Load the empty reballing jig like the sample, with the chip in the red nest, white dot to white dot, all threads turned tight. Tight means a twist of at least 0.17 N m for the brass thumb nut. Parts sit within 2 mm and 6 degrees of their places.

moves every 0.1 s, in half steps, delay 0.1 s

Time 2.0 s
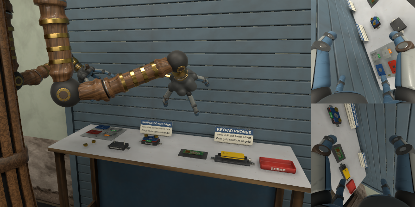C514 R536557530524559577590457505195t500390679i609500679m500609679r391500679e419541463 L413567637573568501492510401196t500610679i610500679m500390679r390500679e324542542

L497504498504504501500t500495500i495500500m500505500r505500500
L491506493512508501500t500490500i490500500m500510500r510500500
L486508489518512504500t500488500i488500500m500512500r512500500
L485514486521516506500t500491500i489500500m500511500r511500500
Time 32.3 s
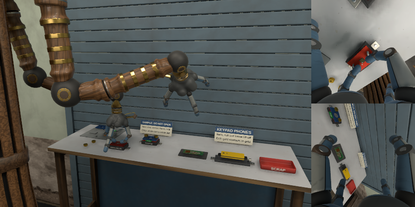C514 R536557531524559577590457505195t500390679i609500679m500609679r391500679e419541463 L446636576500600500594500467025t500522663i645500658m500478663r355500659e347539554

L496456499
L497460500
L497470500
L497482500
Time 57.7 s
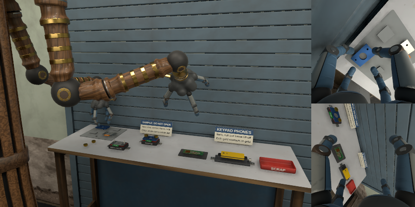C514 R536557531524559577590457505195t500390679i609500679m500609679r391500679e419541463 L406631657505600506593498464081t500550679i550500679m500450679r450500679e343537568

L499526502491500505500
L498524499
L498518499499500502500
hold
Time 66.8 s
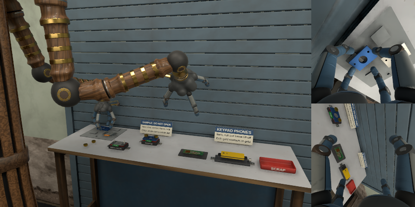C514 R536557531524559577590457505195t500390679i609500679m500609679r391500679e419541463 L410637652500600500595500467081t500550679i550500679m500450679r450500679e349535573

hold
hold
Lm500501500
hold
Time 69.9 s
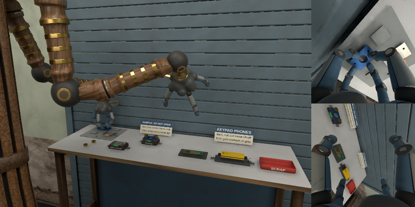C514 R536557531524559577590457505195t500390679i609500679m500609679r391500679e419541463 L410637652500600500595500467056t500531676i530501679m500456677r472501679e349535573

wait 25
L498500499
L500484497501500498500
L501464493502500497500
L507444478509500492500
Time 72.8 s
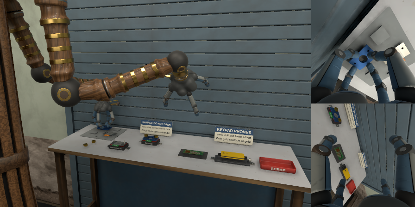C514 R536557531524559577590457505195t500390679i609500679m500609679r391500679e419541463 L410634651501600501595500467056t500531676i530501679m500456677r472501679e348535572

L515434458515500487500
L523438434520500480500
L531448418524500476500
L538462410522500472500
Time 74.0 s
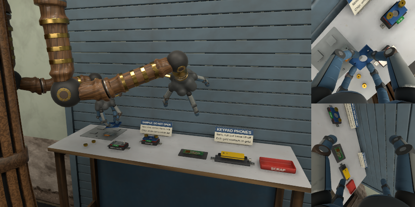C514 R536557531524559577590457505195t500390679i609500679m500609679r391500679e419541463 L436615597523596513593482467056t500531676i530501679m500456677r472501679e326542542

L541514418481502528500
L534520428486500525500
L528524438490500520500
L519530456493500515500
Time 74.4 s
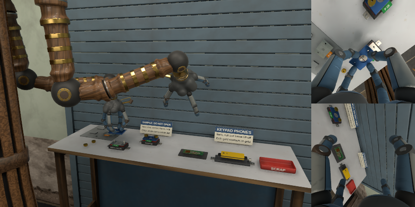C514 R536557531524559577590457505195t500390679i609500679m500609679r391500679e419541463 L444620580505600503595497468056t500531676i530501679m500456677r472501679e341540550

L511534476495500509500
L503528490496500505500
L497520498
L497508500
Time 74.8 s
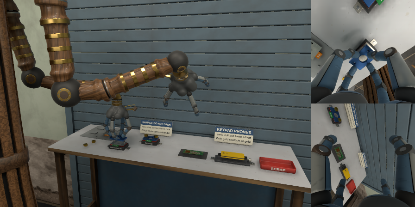C514 R536557531524559577590457505195t500390679i609500679m500609679r391500679e419541463 L446626577499600500595501468056t500531676i530501679m500456677r472501679e346539553

hold
hold
hold
hold
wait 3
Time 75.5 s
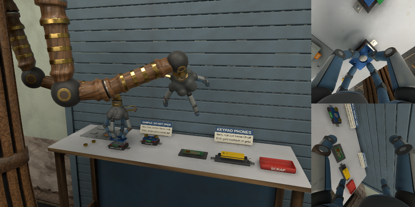C514 R536557531524559577590457505195t500390679i609500679m500609679r391500679e419541463 L446627577499600500595501468056t500531676i530501679m500456677r472501679e346539553

hold
hold
hold
R497498500
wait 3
L496502499
L494504498
L496506499
L497508500
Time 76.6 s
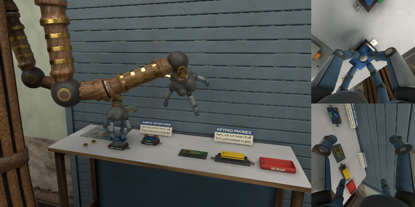C514 R536557531524559577590457505195t500390679i609500679m500609679r391500679e419541463 L445628577499600500595501468056t500531676i530501679m500456677r472501679e346539552

L497510500
L496510499
Lr513499494
hold
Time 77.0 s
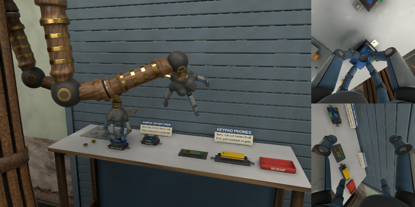C514 R536557531524559577590457505195t500390679i609500679m500609679r391500679e419541463 L446630577500600500595501468054t500531676i528501678m499458677r482500674e346539553

Lr501500500
hold
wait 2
L495500496498500499500
hold
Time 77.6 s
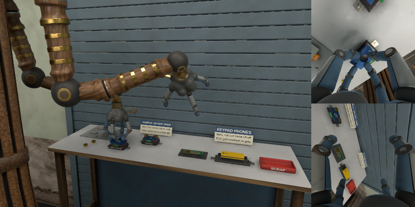C514 R536557531524559577590457505195t500390679i609500679m500609679r391500679e419541463 L446630577500600500595500468054t500531676i528501678m499458677r484500674e346539552

hold
L497504495
L497510495
L497514495
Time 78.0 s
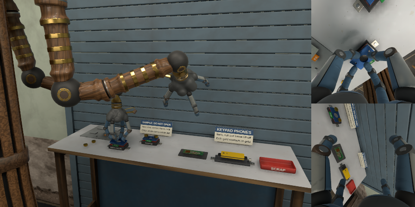C514 R536557531524559577590457505195t500390679i609500679m500609679r391500679e419541463 L446631577500600500595500468054t500531676i528501678m499458677r484500674e346539553

L497514495
L497510495
hold
hold
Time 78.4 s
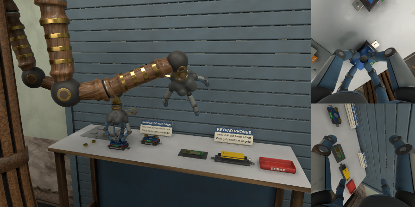C514 R536557531524559577590457505195t500390679i609500679m500609679r391500679e419541463 L446632577500600500595500468052t500528674i528501678m499457677r484500674e346539553

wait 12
L495504496
L494502498
hold
L493502499
hold
L494502495
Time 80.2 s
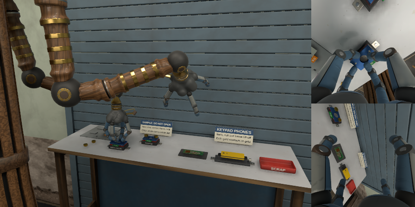C514 R536557531524559577590457505195t500390679i609500679m500609679r391500679e419541463 L445632578500600500595500468051t500529674i527502678m499458677r484500674e346539553

hold
hold
L498502493
hold
L499502494
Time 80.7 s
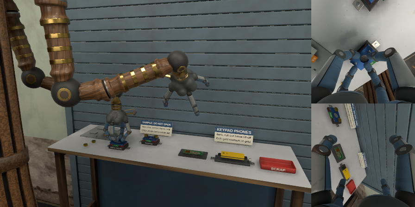C514 R536557531524559577590457505195t500390679i609500679m500609679r391500679e419541463 L445632578500600500595500468051t500529674i528501678m500459677r484500674e346539553

hold
L498502496
L498502499
hold
L496500499
hold
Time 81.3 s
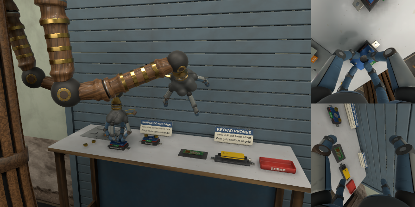C514 R536557531524559577590457505195t500390679i609500679m500609679r391500679e419541463 L445632578500600500595500468051t500528674i527501678m499458677r484500674e346539553

L494502498
L495502496
L497502495
hold
L498504496
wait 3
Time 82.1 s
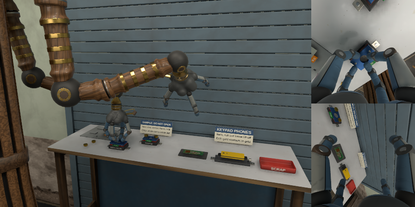C514 R536557531524559577590457505195t500390679i609500679m500609679r391500679e419541463 L445632578500600500595500468051t500528674i527501678m500458677r484500674e346539553

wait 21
Rt500503500i498500500m500498500r502500500 Li491499496
R494498501t500508500i492500500m500492500r508500500 Lt500508503i498499498m501500500r492500502
R482500506495498496500t500512500i488500500m500488500r512500500 L495502496t500516504i512499500m500496501r477500504
R468502515490496490500t500510500i489500500m500489500r511500500 L495498496t500521505i521499501m500492502r468500505
R454504523484494485500t500508500i489500500m500489500r511500500 L498482499t500519504i521500501r473500503
R443508527478494486500t500505500i489500500m500489500r511500500 L496464502t500511502i514500501
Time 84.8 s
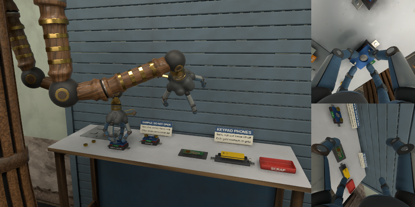C514 R532558533525562574588453509174t500403679i596500679m500596679r404500679e413542462 L445632577500600500595500468072t500545678i541500678m500454678r461500678e346539552

R438508530474492485500t500505500i489500500m500489500r511500500 L486442505502500494500t500503500i506500500
R437508532471492482500t500506500i489500500m500489500r511500500 L474426510504500485500
R437508529470492484500t500507500i489500500m500489500r511500500 L448424521507500478500
R437510529470490487500t500508500i489500500m500489500r511500500 L428432530512500471500
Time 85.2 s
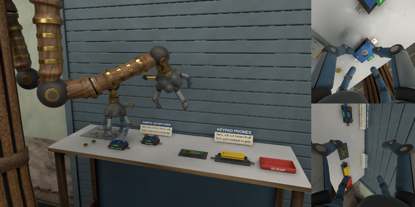C514 R519561539530573562580446525153t500411679i583500679m500583679r417500679e404541460 L442618579508600502594493468080t500550679i550500679m500451678r450500678e333541546

R435510531470490487500t500508500i489500500m500489500r511500500 L413446536516498470500
R434512532469488488500t500509500i489500500m500489500r511500500 L407458541518498471500
R434514535469486491500t500509500i488500500m500488500r512500500 L404466544521500473500
R429518539471484492500t500509500i488500500m500488500r512500500 L404474544522498479500
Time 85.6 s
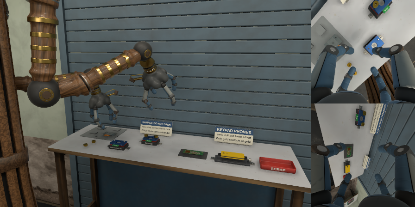C514 R505564545533582546572446545129t500421679i570500679m500570679r430500679e401541459 L424606588530594513591476466080t500550679i550500679m500451678r450500678e307539528

R421520540475480493500t500509500i488500500m500488500r512500500 L403480546519498489500
R414524542481476495500t500511500i488500500m500488500r512500500 L403482546516498500500e438478462
R411528542490472497500t500512500i487500500m500487500r513500500 L404484544512496507500e454482474
R411532542496470499500t500512500i487500500m500487500r513500500 L404488544510496510500e466484478
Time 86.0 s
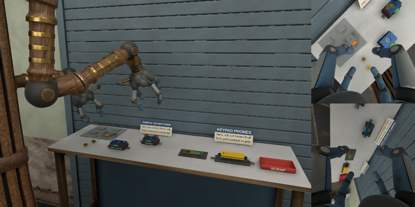C514 R488569555531588537560452564103t500434679i556500679m500556679r444500679e398540456 L403602598536590525590474464080t500550679i550500679m500451678r450500678e293534519

R414534539498470499500t500513500i487500500m500487500r513500500 L404490544509496512500e472486481
R414534539498470499500t500513500i487500500m500487500r513500500 L406492546509496512500e475488483
R414536539498470499500t500513499i487500499m500487499r513500499 L406494546507496513500e478488486
R414540539500470497500t500513499i487500499m500487499r513500499 L406496546507496513500e480488490
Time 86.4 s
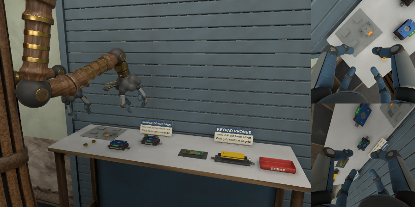C514 R468577564523588541542453578071t500450679i540500679m500540679r460500679e394539452 L382600609527591532592484465080t500550679i550500679m500451678r450500678e287531515

R416542539501470498500t500513500i494500500m500494500r506500500 L406498546509496515500e480490490
R416546539501470498500t500512500i495500500m500495500r505500500 L405498543509496515500e485492490
R420548537501468498500t500505500i499500500m500499500r501500500 L407498544508496516500e489494494
R420548537502468501500t500505497i488500495m500488495r512500495 L407502544510496520500e491494498
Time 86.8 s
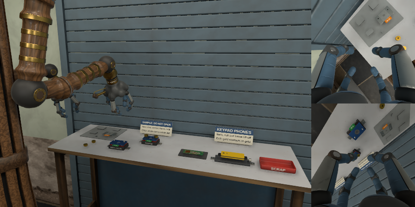C514 R449587574515588545522453585046t500466679i531500679m500531679r469500679e393539450 L360599620517591537594496467080t500550679i550500679m500451678r450500678e283529513

R423550536502470501500t500502500i499500500m500499500r501500500 L407504544508494522500e494496501
R424554535503470500500t500503500i496500499m500496499r504500499 L407504544507494521500e496498502
R424556535502470497500t500508497i490500495m500490495r510500495 L409504545506496518500e496500502
R426558533501470496500t500500501i503500501m500503501r497500501 L409506545506496515500e493500502
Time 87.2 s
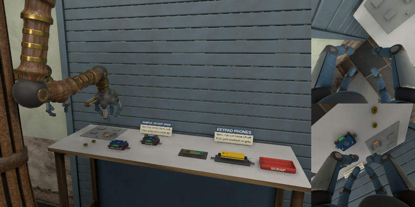C514 R431599582505588548502452588038t500469678i526500678m500526678r474500677e395539450 L339600631502591542595511470080t500550679i550500679m500451678r450500678e282528513

R430556531502472494500t500501500i501500500m500500501r500500501 L411506542505498509500e492498504
R438552527502476491500t500504499i496500499m500496499r504500499 L418506537503498505500e492498504
R448544521502480491500t500500501i505500502m500505502r495500502 L434506529502498504500e493500505
R466532514502486494500 L454504520
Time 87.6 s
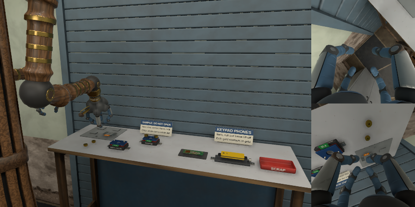C514 R416612590501588548481453586029t500473677i522500676m500522676r478500676e399540454 L320602640496590544594518472080t500550679i550500679m500451679r450500678e280528515

R482514506 L475500509
R496502499500498500500
R502498497
hold
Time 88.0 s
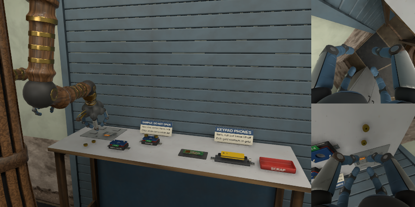C514 R413615591500588548476453585039t500471679i529500679m500529679r471500679e400540455 L315603642496589545594518472080t500550679i550500679m500451679r450500678e280528515

hold
hold
L501498498
L502498497
hold
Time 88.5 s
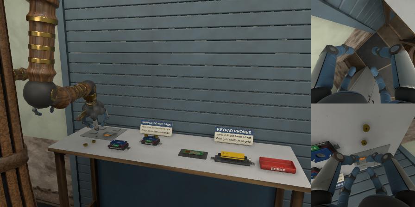C514 R413615591500587548476453585039t500471679i530500679m500530679r470500679e400540455 L315603642495589545594519473080t500550679i550500679m500451679r450500678e280528515

hold
hold
R492506501496500499500
R485516506488500499500
R481526511482500501500
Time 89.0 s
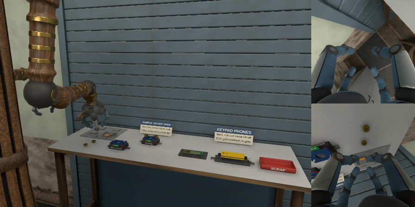C514 R411616592500589546476455586039t500471679i530500679m500530679r470500679e402541458 L315603642495589545594519473080t500550679i550500679m500451679r450500678e280528515

R480530512476500501500
R481534511472500501500
R484536508467500500500
R488536506469500501500
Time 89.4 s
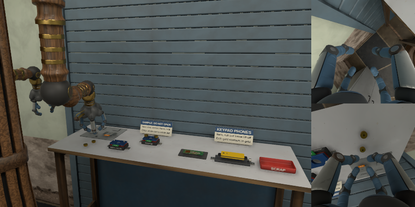C514 R408623594500595531476470592039t500471679i530500679m500530679r470500679e410541469 L315603642495589545594519473080t500550679i550500679m500451679r450500678e280528515

R491534505470498502500
R493534505473498502500
R495532503477500500500
R497532500484500500500
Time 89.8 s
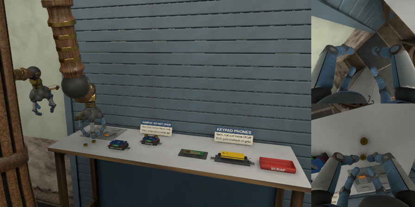C514 R406632595500600509476491597039t500471679i530500679m500530679r470500679e421538488 L315603642495589545594519473080t500550679i550500679m500451679r450500678e280528515

R500530497490500503500
R500526497496500502500
R501518498
R500508497
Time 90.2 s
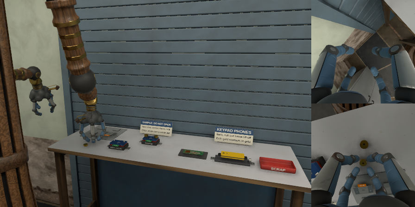C514 R405639595500600500476500597039t500471679i530500679m500530679r470500679e424535498 L315603642495589545594519473080t500550679i550500679m500451679r450500678e280528515

R500500497500500500500
hold
hold
Rt500505500i496500500m500495500r505500500
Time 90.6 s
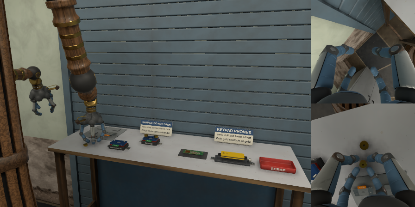C514 R405640595500600500476500597039t500471679i530500679m500530679r470500679e424535498 L315603642495589545594519473080t500550679i550500679m500451679r450500678e280528515

hold
Rt500505500i495500500m500495500r505500500
Rt500505500i495500500m500495500r505500500
Rt500505500i495500500m500495500r505500500
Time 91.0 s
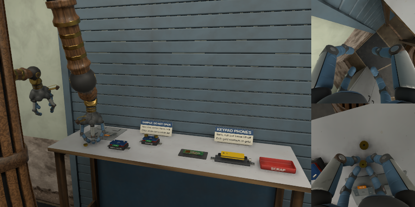C514 R405640595500600500476500597028t500477679i525500679m500524679r476500679e424535498 L315603642495589545594519473080t500550679i550500679m500451679r450500678e280528515

Rt500505500i495500500m500494500r506500500
Rt500505500i495500500m500494500r506500500
Rt500501500i495500500m500499500r501500500
Rt500500499i497500500r500500499
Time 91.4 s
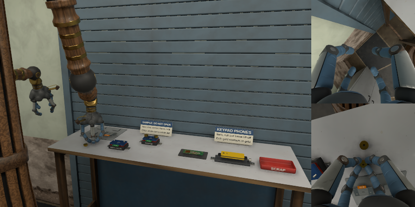C514 R405640595500600500476500597021t500481680i520500680m500521680r480500680e424535498 L315603642495589545594519473080t500550679i550500679m500451679r450500678e280528515

Rt500506497i493500496m500491495r509500495
Rt500510495i488500493m500484492r516500492
Rt500510495
hold
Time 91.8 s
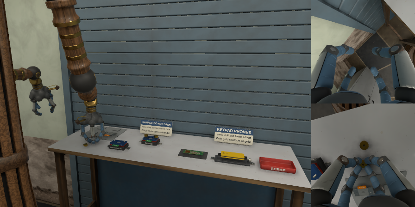C514 R405640595500600500476500597018t500482679i519500679m500519679r481500679e424535498 L315603642495589545594519473080t500550679i550500679m500451679r450500678e280528515

Rr513501493
R500492497500498500500
R500478497502496501500
R505464494503490500500
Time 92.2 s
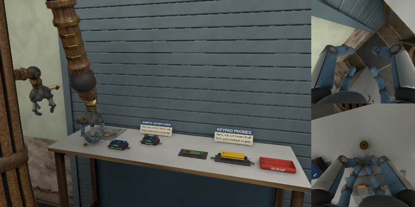C514 R405638595500600500475500597018t500482679i519500679m500519679r481500679e424536497 L315603642495589545594519473080t500550679i550500679m500451679r450500678e280528515

R511452489506482499500
R520450480506474499500i488499493r514501493
R532452469507470498500t500511495i486499492m500484492r516501492
R544460461507468498500t500512494i484499491m500482490r518501491
